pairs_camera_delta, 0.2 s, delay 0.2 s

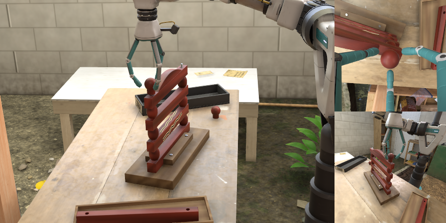R -52 -88 1650, 3 92 39, -54 34 -77, 54, tips 0 -33 200, 29 17 199, -29 17 200. Base. Camera 1612, -4 -92 -39

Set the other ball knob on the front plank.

position x=+0 y=+0 z=+1 rotation rx=+2.0 ry=+51.5 rz=+21.4 grip=-1 thumb thumb_x=+0 thumb_y=+0 thumb_z=+0 index index_x=+0 index_y=+0 index_z=+0 middle middle_x=-1 middle_y=+1 middle_z=-1 | base forward=+0 left=+0 turn_left=+0.0
